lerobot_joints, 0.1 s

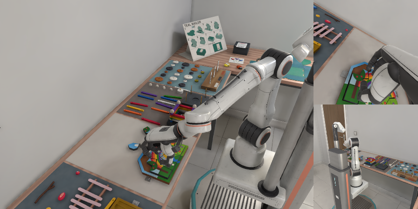R joints -62 -6 117 -61 66 73, 400 380 43, 7 9 -99, 99 -11 5, 23, tips 24 35 154, 24 98 156, 9 62 104, -14 58 91, -30 55 83. Torso joints 255. Camera 87 960 787, 38 -73 -57, -89 -46 -1
{"j1.pos": -61.7, "j2.pos": -6.5, "j3.pos": 116.8, "j4.pos": -61.2, "j5.pos": 65.9, "j6.pos": 72.6, "grip.pos": 17, "thumb_x.pos": 23.7, "thumb_y.pos": 35.3, "thumb_z.pos": 154.4, "index_x.pos": 23.8, "index_y.pos": 97.6, "index_z.pos": 156.2, "middle_x.pos": 8.5, "middle_y.pos": 61.6, "middle_z.pos": 104.4, "ring_x.pos": -13.7, "ring_y.pos": 57.7, "ring_z.pos": 90.8, "little_x.pos": -30.0, "little_y.pos": 55.0, "little_z.pos": 82.8, "t1.pos": 254.6}

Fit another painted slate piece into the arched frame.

{"j1.pos": -56.5, "j2.pos": -1.2, "j3.pos": 111.2, "j4.pos": -63.0, "j5.pos": 70.5, "j6.pos": 74.3, "grip.pos": 17, "thumb_x.pos": 23.6, "thumb_y.pos": 35.5, "thumb_z.pos": 154.2, "index_x.pos": 23.7, "index_y.pos": 97.7, "index_z.pos": 156.0, "middle_x.pos": 8.3, "middle_y.pos": 61.6, "middle_z.pos": 105.6, "ring_x.pos": -13.7, "ring_y.pos": 57.7, "ring_z.pos": 93.8, "little_x.pos": -29.4, "little_y.pos": 55.3, "little_z.pos": 84.0, "t1.pos": 254.6}
